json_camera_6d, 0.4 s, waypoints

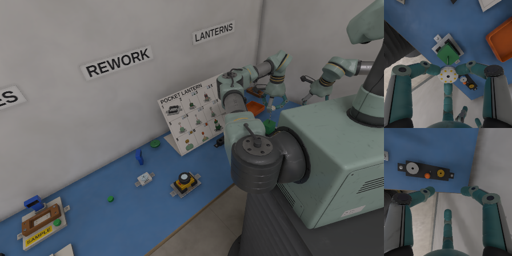R 619 -141 998, 13 44 89, 93 -38 5, 59, tips 0 -38 147, 32 19 147, -33 19 147. L 391 -93 950, 10 77 62, -47 -52 72, 33, tips 0 24 132, 21 -12 131, -21 -12 132. Base. Camera 717, -10 -77 -63
{"right": {"position": [0.619, -0.141, 0.998], "rotation": [-0.358, -0.816, 0.453, 0.925, -0.376, 0.055], "gripper": 0.059, "thumb": [0.000, -0.038, 0.147], "index": [0.032, 0.019, 0.147], "middle": [-0.033, 0.019, 0.147]}, "left": {"position": [0.391, -0.093, 0.950], "rotation": [-0.878, 0.363, -0.311, -0.468, -0.517, 0.716], "gripper": 0.033, "thumb": [0.000, 0.024, 0.132], "index": [0.021, -0.012, 0.131], "middle": [-0.021, -0.012, 0.132]}, "base": [0.000, 0.000, 0.000]}

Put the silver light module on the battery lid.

{"right": {"position": [0.620, -0.141, 0.998], "rotation": [-0.358, -0.816, 0.453, 0.925, -0.375, 0.055], "gripper": 0.059, "thumb": [0.000, -0.038, 0.147], "index": [0.032, 0.019, 0.147], "middle": [-0.033, 0.018, 0.146]}, "left": {"position": [0.394, -0.069, 0.969], "rotation": [-0.878, 0.364, -0.311, -0.468, -0.517, 0.717], "gripper": 0.018, "thumb": [0.000, 0.007, 0.121], "index": [-0.002, -0.002, 0.115], "middle": [-0.001, 0.004, 0.114]}, "base": [0.000, 0.000, -0.001]}
